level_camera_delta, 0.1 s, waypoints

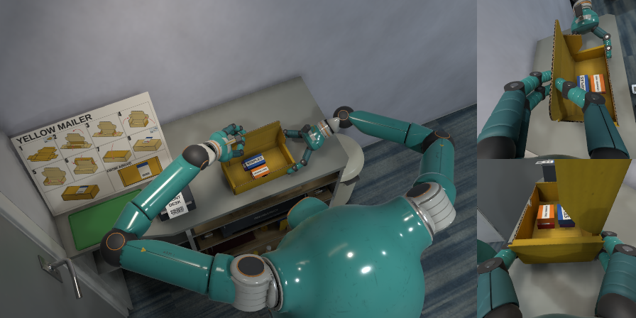R 96 1450 793, -84 40 -36, -40 -1 92, 104, tips 0 -60 146, 12 60 147, -12 61 147. L -40 1291 768, 50 61 62, 36 50 -79, 0, tips 0 5 144, 12 -11 147, -12 -7 146. Base. Camera 2332, -3 88 47, 100 4 0

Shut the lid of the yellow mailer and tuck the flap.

R500500500500500500485t500527501i500475501m500478501 L499504499509500505500t500482490i500518492m500515493 B499500500
